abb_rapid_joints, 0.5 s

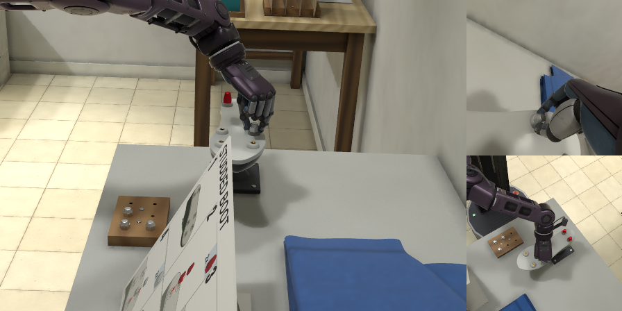R joints 99 15 -121 71 -112 66 -83, 642 -88 966, 0 0 -100, 86 -51 0, 4, tips 8 27 104, 15 49 106, 5 38 53, -8 36 47, -18 35 43. Torso joints 696. Base. Camera 583 -1344 1499, 2 90 -43, 100 0 4
MoveAbsJ [98.9,15.0,-120.6,71.2,-112.0,65.9,-82.5], vmax, fine, tool0;
g_MoveTo 3.8;
Set_thumb [8.5,27.5,103.9];
Set_index [15.2,49.4,105.9];
Set_middle [5.4,38.3,52.9];
Set_ring [-8.4,35.5,47.3];
Set_little [-18.3,34.9,43.0];
Set_torso [696.3];
Set_base [0.0,0.0,0.0];

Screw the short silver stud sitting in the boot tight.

MoveAbsJ [103.7,18.8,-119.6,77.8,-110.5,68.1,-84.0], vmax, fine, tool0;
g_MoveTo 10.0;
Set_thumb [8.0,21.8,104.2];
Set_index [15.2,54.2,106.2];
Set_middle [5.4,38.3,52.8];
Set_ring [-8.5,35.7,47.3];
Set_little [-18.0,34.9,42.9];
Set_base [-0.2,-0.1,0.0];
